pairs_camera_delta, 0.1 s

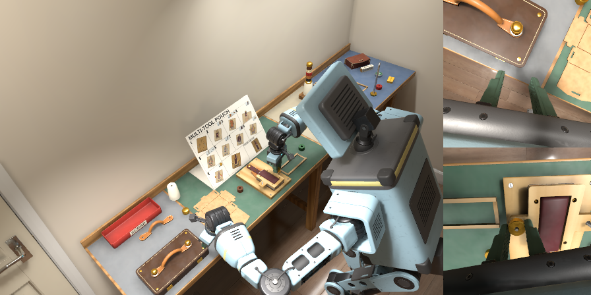R 268 100 1832, 11 72 69, -56 62 -55, 25. L -54 367 1499, -19 57 80, 54 -61 57, 41. Base. Camera 2213, -11 -72 -68

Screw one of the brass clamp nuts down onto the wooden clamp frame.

R: position x=+0 y=+1 z=-1 rotation rx=+3.0 ry=+20.2 rz=+19.1 grip=-6 | L: position x=+0 y=+0 z=-1 | base forward=+0 left=+0 turn_left=+0.0
